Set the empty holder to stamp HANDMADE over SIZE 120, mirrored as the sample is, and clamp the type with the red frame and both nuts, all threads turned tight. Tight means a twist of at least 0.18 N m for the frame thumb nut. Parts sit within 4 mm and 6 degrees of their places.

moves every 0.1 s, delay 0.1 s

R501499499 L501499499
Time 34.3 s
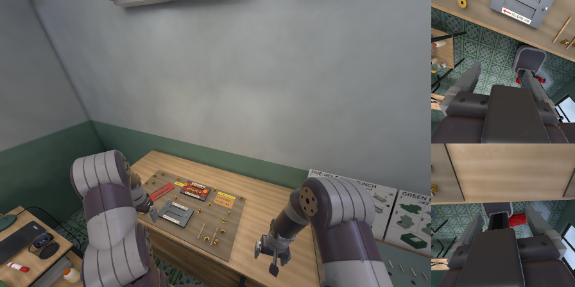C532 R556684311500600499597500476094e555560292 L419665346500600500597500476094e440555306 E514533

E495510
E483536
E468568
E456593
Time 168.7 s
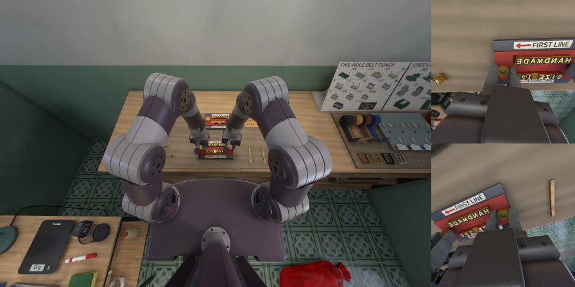C562 R521686341501600499595499468025e530564315 L481685341500600500595500468026e471563316 E500562

R500499500500561501500 L501499500501561500500
R500499500501561501500 L501499500501561500500
R500499500501561500500 L501499500501561500500
R500499499500561500500 L501499500501561500500
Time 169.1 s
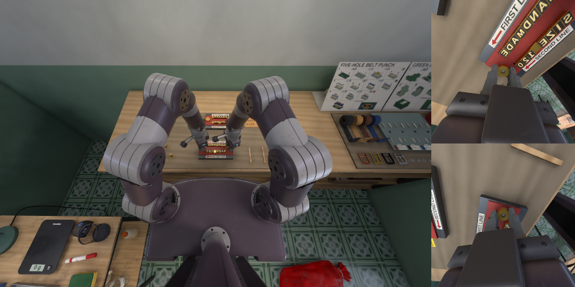C562 R521686341500600499524499403025e530564315 L481685341500600500524499403026e471563316 E500562

R500498499500562501500 L501499499501562500500
R500498499501561500500 L501499499501561500500
R500498499500558500500 L501499499501558500500
R500498499500545500500 L501499499501546500500
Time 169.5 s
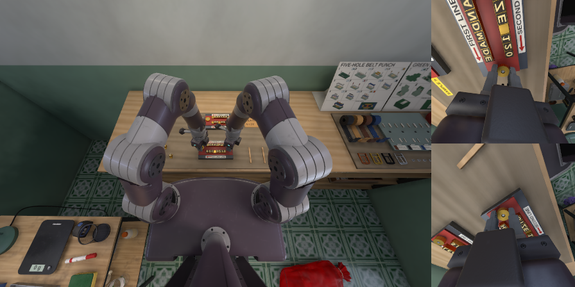C562 R521686341500600499449500414025e530564314 L481685341500600499449500414026e471563316 E500562

R500498499500530500500 L501499499501530500500
R500498499501520500500 L501499499500519500500
R500498499501513500500 L501499499500513500500
R500498499500507500500 L501499499500507500500
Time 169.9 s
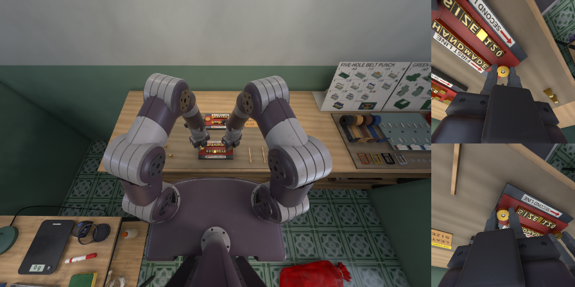C562 R521686341500600500418500443025e530564315 L481685341500600500418500443026e472564316 E500562

hold
hold
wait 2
R500498499500500500510 L501499499500500500510
hold
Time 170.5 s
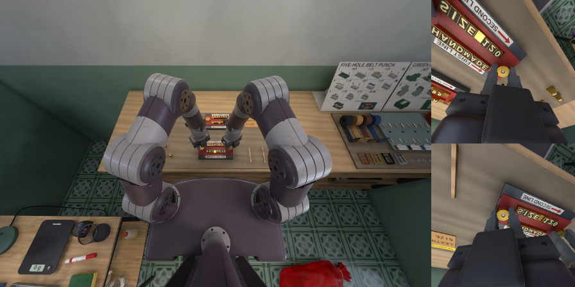C562 R521686341500600500416500446025e530564315 L481685341500600500416500446026e472564316 E500562

hold
hold
R500499499500486500500 L500499499500486500500
R500498499500463500500 L500497499500463500500
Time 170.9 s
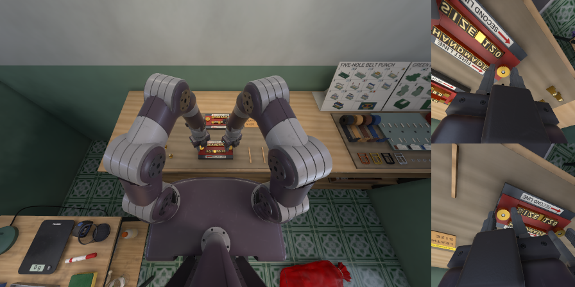C562 R521685341500600500417500445035e530564315 L481685342500600500417500444036e472564316 E500562

R500498499500446500500 L500497499500446500500
R500499499500440500500 L500498499500440500500
R500499499500439500500 L500499499500439500500
R500499500500438500500 L500499499500438500500
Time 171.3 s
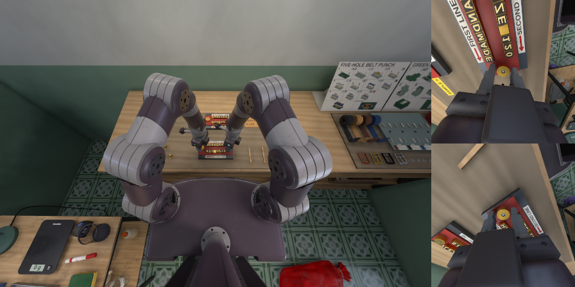C562 R521685341500600500468500405035e530564314 L481684342500600500468500405036e471563316 E500562

R500499499500438500500 L500499499500438500500
R500499499500439500500 L500499499500439500500
R500499499500439500500 L500499499500439500500
R500499499500439500500 L500500499500439500500
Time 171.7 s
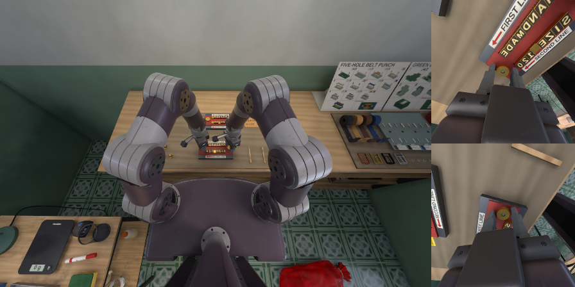C562 R521685341500600500564500423035e530563314 L481684341500600500564500423036e471563316 E500562

R500500499500440500500 L500500499500439500500
R500500499501440500500 L500499499500439500500
R500499499501439500500 L500499499500439500500
R500499499500438499500 L500499499501439500500
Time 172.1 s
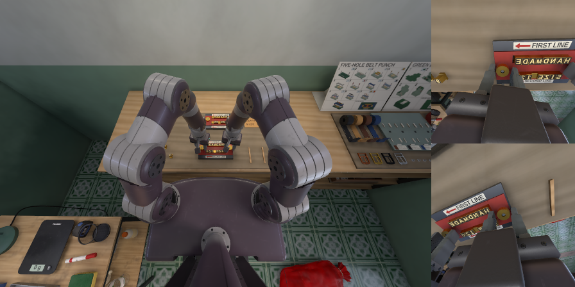C562 R521685341500600500599500489035e530564314 L481684341500600500600500490036e472563316 E500562

R500499500500439499500 L500499499501439500500
R500499499500439500500 L500499499500439499500
R501499499500439500500 L500499499500439499500
R501499499500439499500 L500499499500439500500
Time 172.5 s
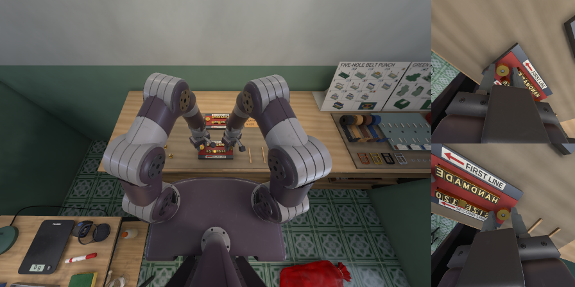C562 R521685341500600500570500571035e530563315 L481684341500600500570500571036e471563316 E500562

R500499499500439499500 L500499499500439500500
R500499499500439500500 L500500499500439500500
R500500499500448500500 L500500499500448500500
R500501499501463500500 L500501499500463500500
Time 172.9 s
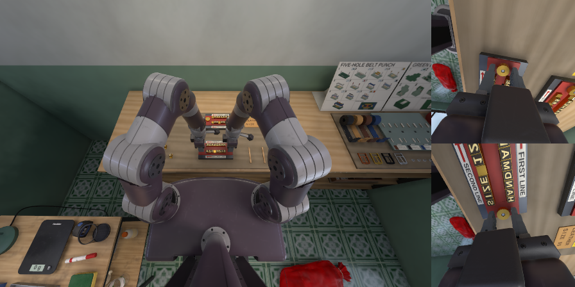C562 R521685341500600500479500598035e530563315 L481684341500600500479500598036e472563316 E500562

R500501500501475500500 L500501499501476500500
R500500499500484500500 L500500499501484500500
R500500499500491500482 L500499499500490500482
R500500499500496500500
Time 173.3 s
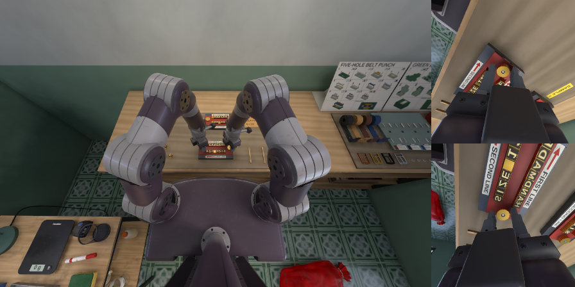C562 R521685341500600500448500585035e530564315 L481685341500600500447500585036e472563316 E500562

hold
hold
R500499499500514500500 L500500499500514500500
R500499499500537500490 L500500499500537500500
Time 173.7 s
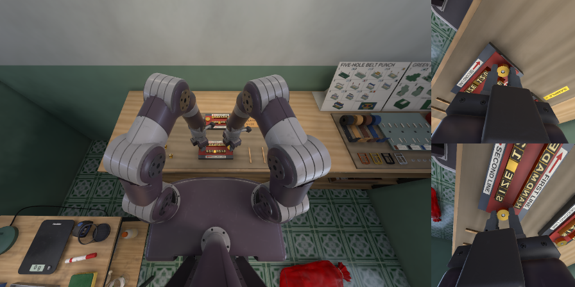C562 R521686341500600500447500585025e530564315 L481685341500600500447500585026e472563316 E500562

R500499499500554500500 L500500499500555500500
R500499499500560500500 L500500499500560500500
R500499500500561500500 L500500499500561500500
R500499500500561500500 L500500499500561500500
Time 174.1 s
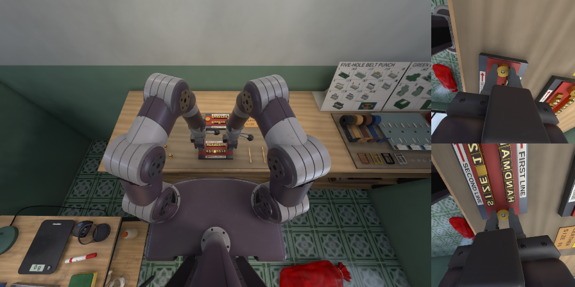C562 R521686341500600500511500599025e530564315 L481685341500600500511500599026e472563316 E500562

R500499500500561500500 L500500499500561500500
R500499500500561501500 L500499500500561500500
R500499500501561501500 L500499500500561500500
R500499500501561500500 L500499500501561500500
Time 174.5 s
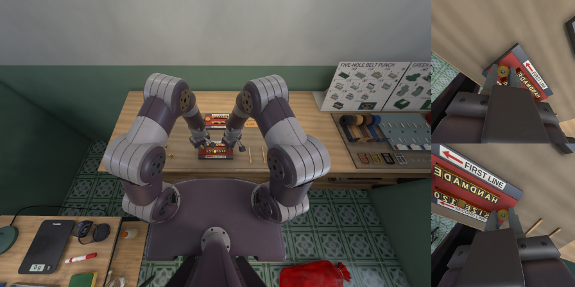C562 R521686341500600500584500554025e530564315 L481685341500600500584500554026e472563316 E500562

R500499500500562500500 L500499500501561500500
R500499500500561500500 L500499500500561500500
R500499500500561500500 L501499500500561501500
R500499500500561500500 L501499500501561500500
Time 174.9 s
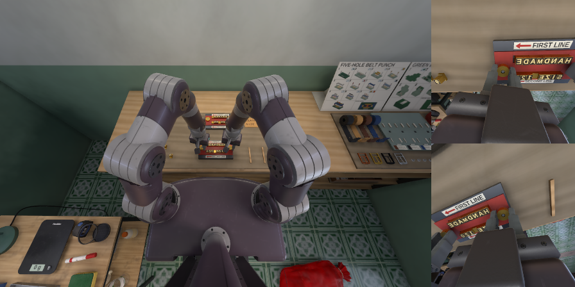C562 R521686341501600500595499468025e529564315 L481685341500600500595500468026e471564316 E500562

R500499500501561501500 L501499500501562500500
R500499500501561500500 L501499500501561500500
R500499500500561500500 L501499500501561500500
R500499499500561501500 L501499499501561500500
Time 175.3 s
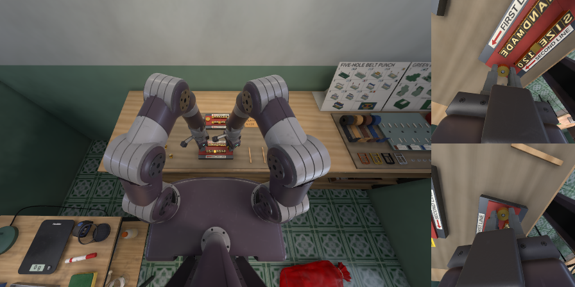C562 R521686341500600499534499406025e530564315 L481685341500600500534500406026e472564316 E500562

R500499499501561501500 L501499499501561500500
R500499499500561500500 L501499499501561500500
R500499499500553500500 L501499499500553500500
R500499499500538500500 L501499499500538500500
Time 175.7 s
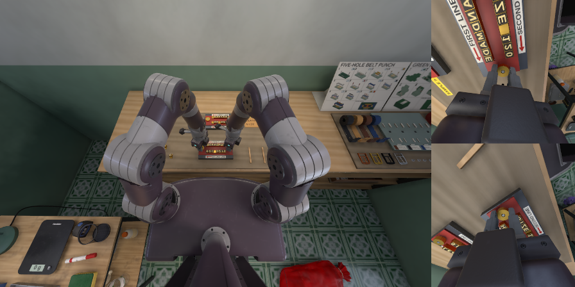C562 R521686341500600499440499420025e530564315 L481685341500600500440500420026e472564316 E500562

R500499499500524500500 L501499499500524500500
R500499499500516500500 L501499499500516500500
R500499499500510500510 L501499499500510500510
hold
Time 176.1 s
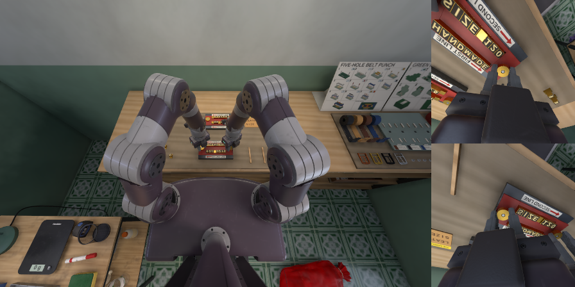C562 R521686341500600500418500443025e530564315 L481685341500600500418500443026e472564316 E500562

hold
R500499499
R500498499500486500500 L500499499500487500500
R500497499500463500500 L500498499500463500500
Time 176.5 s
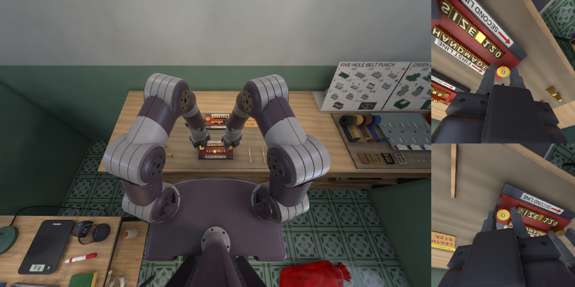C562 R521686341500600499417500444035e530564315 L481685341500600500417500444036e472564316 E500562

R501498499500446500500 L500497499500446500500
R500499499501440500500 L500498499500440500500
R500499499501439500500 L500499499500439500500
R500499499500439500500 L500499499500439500500
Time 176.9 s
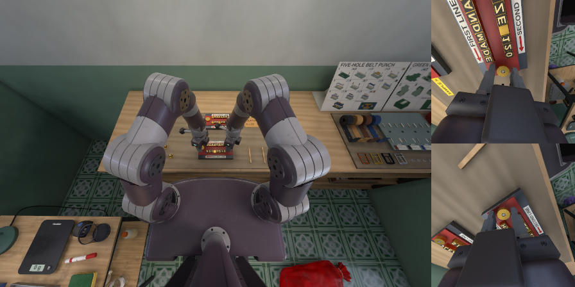C562 R521685341500600500469500405035e530563315 L481684341500600500469500405036e471563316 E500562

R500499499500439499500 L500499499500439500500
R500499499500439499500 L500499499500439500500
R500499499500439500500 L500499499500439500500
R500499499500439500500 L500499499500439500500
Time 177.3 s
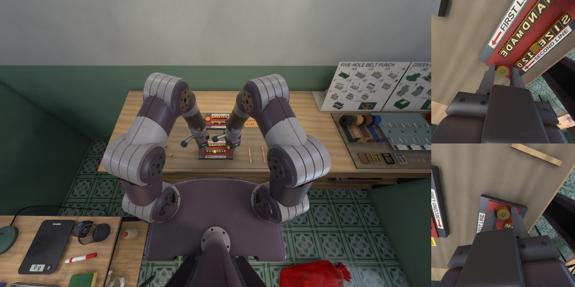C562 R521685341501600500554500416035e529563315 L481684341500600500554500416036e471563316 E500562

R500499499500439500500 L500499499500439500500
R500499499500439500500 L500500499500439500500
R500500499500439499500 L500500499500439500500
R500500500500439499500e501502497 L500499500500439500500e500501502
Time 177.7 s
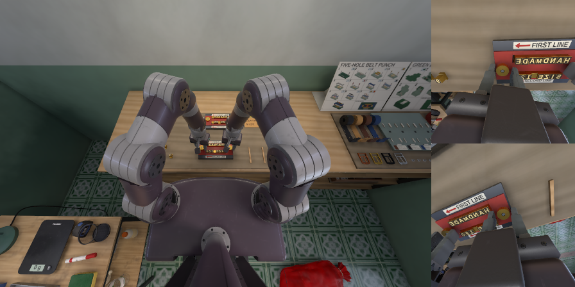C562 R521685341500600500599500490035e530563315 L481684341500600500599500490036e472563316 E500562

R500499500500439500500 L500499499500439500500
R500499499500439500500 L500499499500439499500
R500499499500439500500 L500499499501439499500
R500499499500439500500 L499500499500439500500
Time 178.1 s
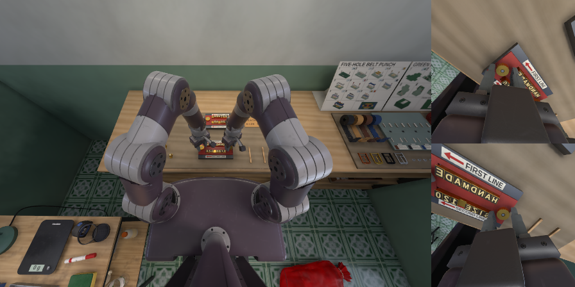C562 R521684341500600500562500579035e530563314 L481683342500600500562500579036e471562316 E500562

R500499499501439500500 L500500499500439500500
R500500499501439500500 L500499499500439500500
R500500499500447499500 L500499499500447500500
R500501499500463499500 L500501499500463500500
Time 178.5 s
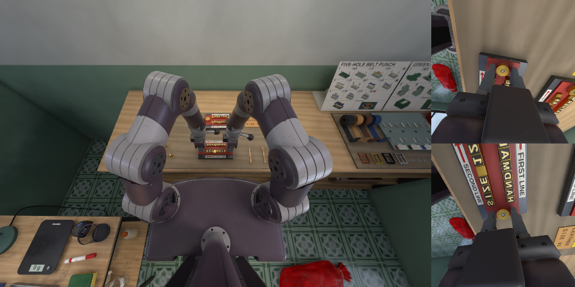C562 R521684341499600500488500599035e530563314 L481684341500600500488500599036e472562316 E500562

R500501499500476500500 L500502499500476500500
R500500499500484500500 L500500499500484500500
R500499499501491500500 L500499499500491500500
hold
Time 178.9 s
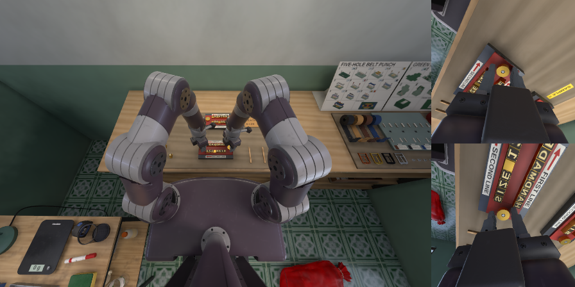C562 R521685341500600500449500586035e530563315 L481684341500600500449500586036e472563317 E500562

R500499499500499500500 L500499499501499500500
hold
L500499499500500500500
hold
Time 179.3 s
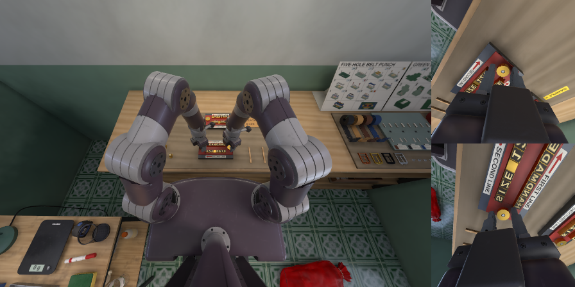C562 R521685341500600500446500584035e530563315 L481684341500600500446500584036e472563316 E500562

hold
R500500499500501500482 L500500499500500500482
hold
hold
hold
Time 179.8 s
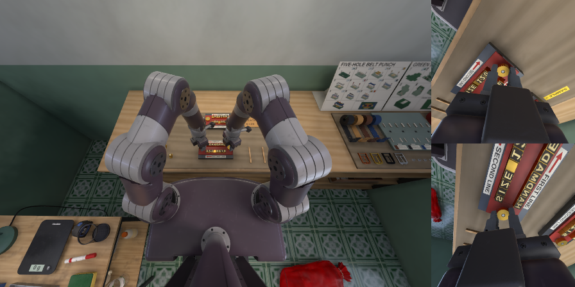C562 R521685341500600500446500584025e530563315 L481684341500600500446500584026e472563317 E500562

R500499500500513500500 L500499499500514500500
R500499500500537500500 L500499499500537500490
R500499500500554500500 L500499499500554500500
R500499500500560500500 L500499499500560500500
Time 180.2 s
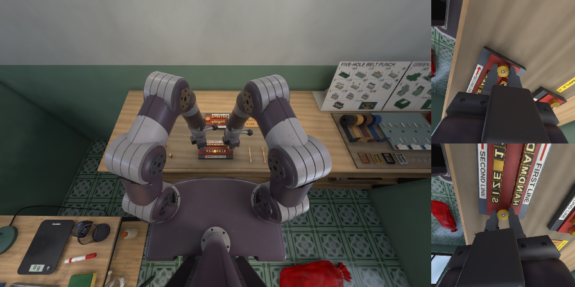C562 R521685341500600500489500599025e530563315 L481684341500600500489500599026e472563317 E500562

R500499499500561500500 L500499499500561500500
R500499499500561500500 L500499499500561500500
R500499499500561500500 L500499500500561500500
R500499499501561500500 L500499500501562500500
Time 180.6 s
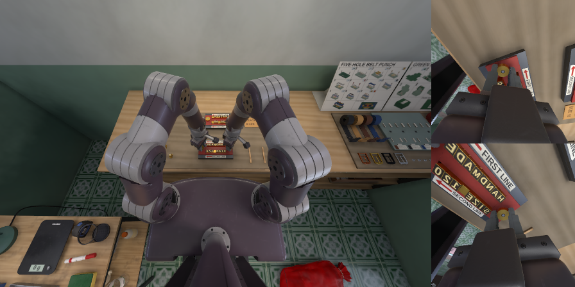C562 R521685341500600500570500571025e530563315 L481684341500600499570500572026e472563317 E500562

R500499499501562500500 L500499500501562500500
R500499499500561501500 L500499500501561500500
R500499499500561501500 L500499500500561500500
R500499499500561501500 L500499500500561500500
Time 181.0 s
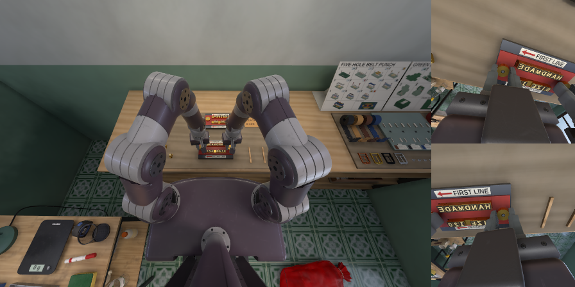C562 R521685341500600500600500501025e530563315 L481684341500600500600500501026e472563317 E500562

R500499499500561500500 L501499500501561500500
R500499499500561500500 L501499500501561500500
R500499499500561501500 L501499500501561500500
R500499499500562501500 L501499500501562500500
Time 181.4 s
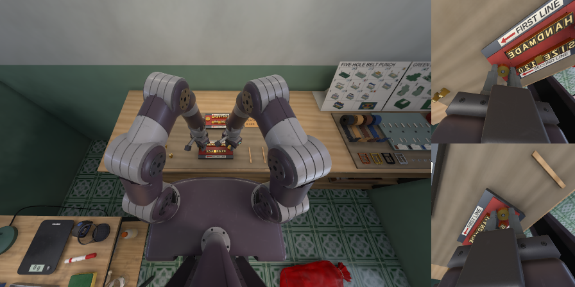C562 R521685341500600500554499416025e530564315 L481684341500600499554499416026e472563316 E500562

R500499499500561500500 L501499500501561500500
R500499499500561500500 L501499500501561500500
R500499499500561500500 L501499500501561500500
R500499499500562500500 L501499499501561500500
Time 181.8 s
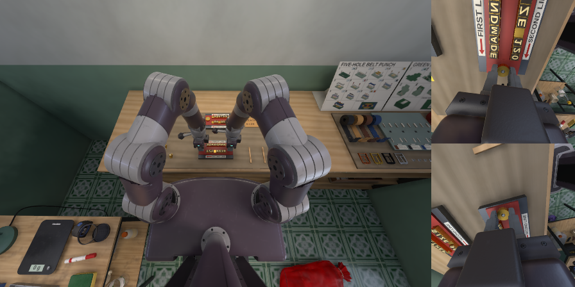C562 R521685341500600499480499402025e530564315 L481684341500600499480499402026e472563316 E500562

R500499499500553500500 L501499499501553500500
R500499499501537500500 L501498499501538500500
R500499499501524500500 L501498499500524500500
R500499499500516500500 L501498499500516500500
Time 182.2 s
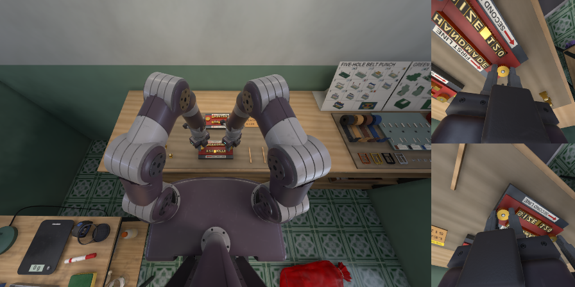C562 R521685341500600500421500439025e530563315 L481684341500600500421500439026e472563316 E500562

R500499499500510500510 L501498499500510500510
hold
hold
R500499499
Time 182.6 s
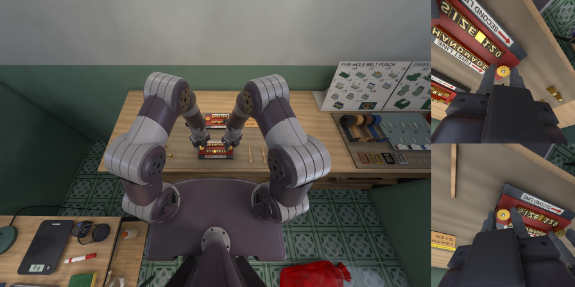C562 R521685341500600500416500446035e530563315 L481684341500600500416500446036e472563316 E500562

R500499500500486500500 L500500499500486499500
R500498500500463500500 L500498499500463499500
R500497499500446500500 L499498499500446500500
R500498499500440500500 L500498499500440500500
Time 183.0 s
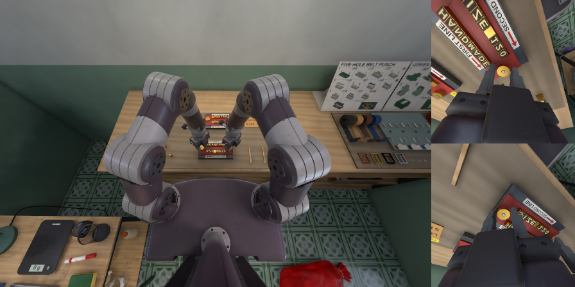C562 R521685341500600500439500421035e530563315 L481684341500600500439500421036e471563316 E500562

R500499499500439500500 L500499499500439500500
R500499499500438500500 L500499499500438500500
R500499499500439500500 L500499499500439500500
R500499499500439500500 L500499499500439500500
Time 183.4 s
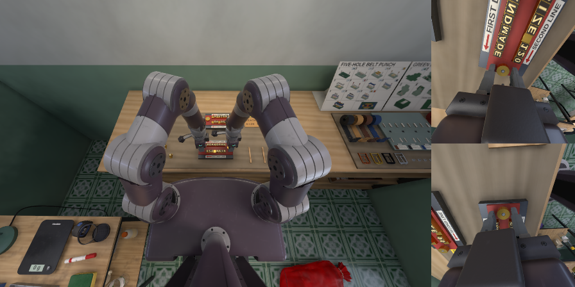C562 R521684341500600500524500403035e530563315 L481684341500600500524500403036e471562316 E500562

R500500499500439500500 L500500499500439500500
R500501499500439500500 L500501499500439499500
R500502499500449500500 L500501499500449499500
R500501499500466500500 L500501499500466500500
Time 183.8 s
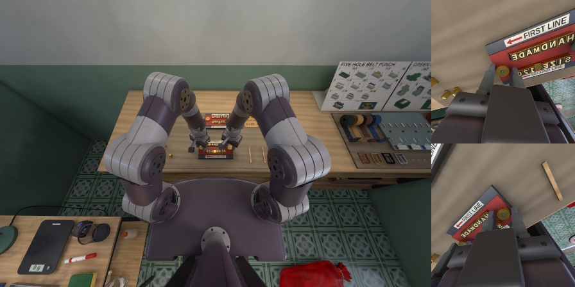C562 R521685341500600500593500463035e530563315 L481684341500600500593500463036e472563316 E500562

R500499499500482500482 L500500499500482500482
L500499499500493500500
R500499499
hold
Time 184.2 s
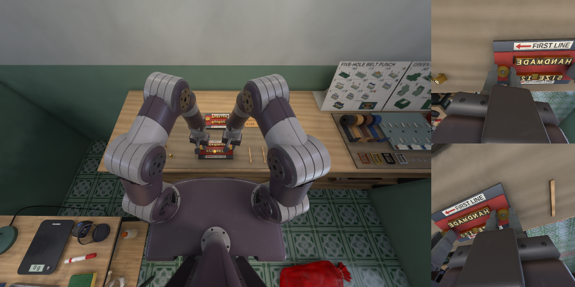C562 R521685341500600500598500479025e530563315 L481684341500600500598500479026e472563316 E500562

R500499499500513500500 L500499499500514500500
R500499499500537500490 L500499499500537500500
R500499499500554500500 L500499499500554500500
R500499499500560500500 L500499499500560500500
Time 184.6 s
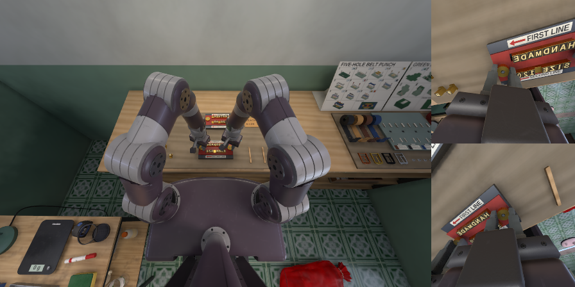C562 R521685341500600500584500446025e530563315 L481684341500600500585500447026e472563316 E500562

R500499499500561500500 L500499499500561500500
R500499499500562500500 L500499499500561500500
R500499499500555500500 L500499499500555500500
R500499499500543500500 L500499499500544501500
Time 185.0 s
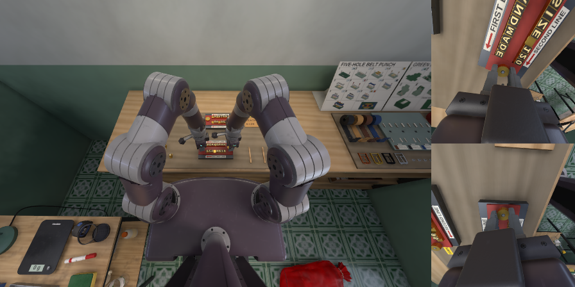C562 R521685341500600500504500400025e530563315 L481684341500600500504500400026e471563316 E500562

R500499499500531500500 L500499499501531501500
R500499499500521500500 L500499500501521500500
R500499499500513500500 L500499499500513500500
hold
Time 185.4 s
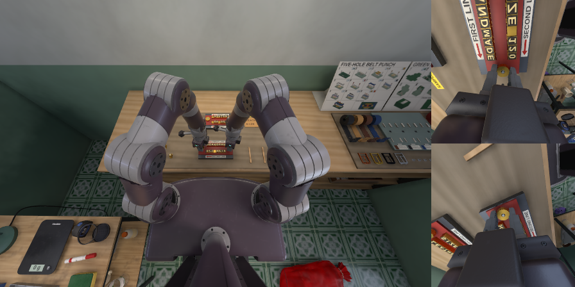C562 R521685341500600500473500404027e529563315 L481684341500600500472500404027e472563316 E500562

hold
hold
R500499499500501500510 L500499499500500500510
R500499499500500500508 L500499499500500500508
hold
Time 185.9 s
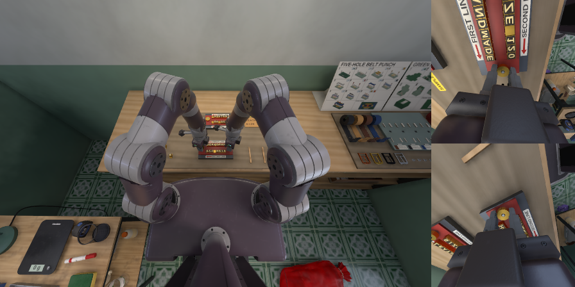C562 R521685341500600499470499405037e530563315 L481684341500600500470500405036e472563316 E500562

hold
R500496500 L500496500
R500491499 L500490500
R500484499 L500484499
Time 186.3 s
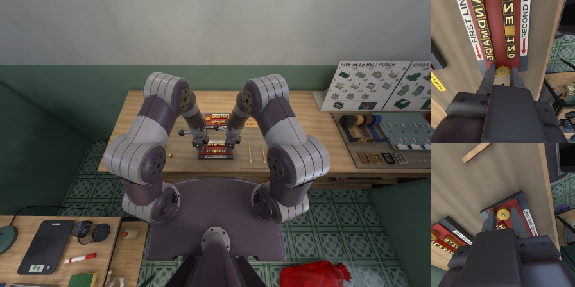C562 R521685341500600499470499405035e530563315 L481684341500600500470500405035e472563316 E500562

R500478499 L500480499
R505477499500500500525 L495480498500500500525
R515480499 L486482498
R529483498 L472484497
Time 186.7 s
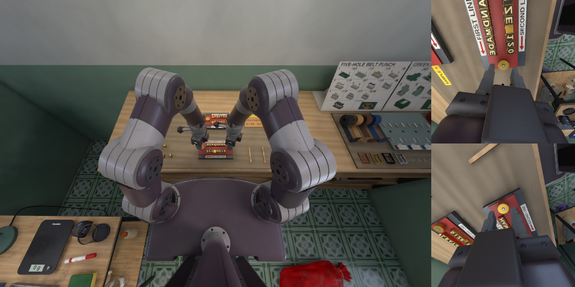C562 R521677341500600500470500405036e532557311 L480677341500600500470500405052e470557312 E500562

R543484497 L457485497
R553484496 L447485495
R557484496 L443484494
R551486496 L450486495
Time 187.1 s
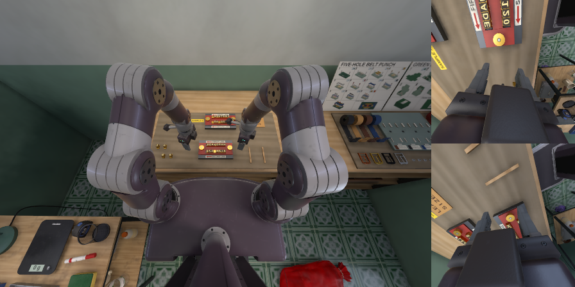C562 R541669340499600500470499405060e546550306 L461669340501600500470500405060e455550307 E500562

R538490497 L463490496
R523494498 L478494498
L490497499
L497499499
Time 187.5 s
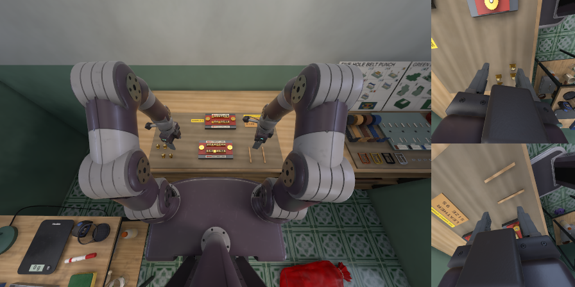C562 R554666339499600500470499405060e551548304 L448666339501600500470500405060e450548305 E500562

hold
hold
hold
hold
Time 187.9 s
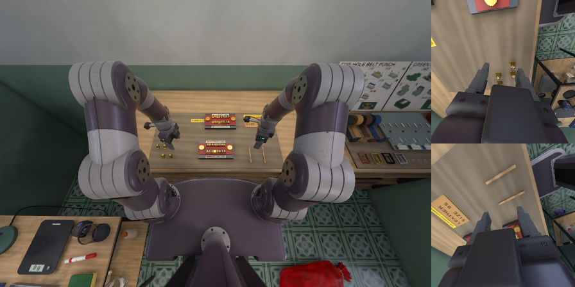C562 R555666339500600499470499405060e551548304 L447666339500600500470500405060e450548305 E500562

hold
hold
hold
hold
